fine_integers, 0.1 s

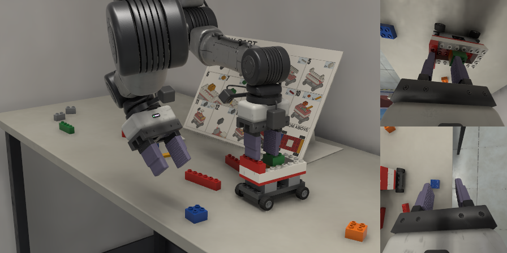R 153 -200 121, 57 -34 -75, -52 -86 0, 48. L 309 -66 113, 0 1 -100, 70 72 0, 38. Base. Camera 404 -1137 488, -21 93 -29, 97 22 0
15304,-20022,12130,26688,-7443,10191,4756,30852,-6558,11267,-11779,-29121,-85,3754,0,0,0

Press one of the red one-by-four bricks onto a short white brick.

15303,-20022,12130,26687,-7443,10194,4756,30851,-6557,11667,-11784,-29131,-80,3754,-15,10,2
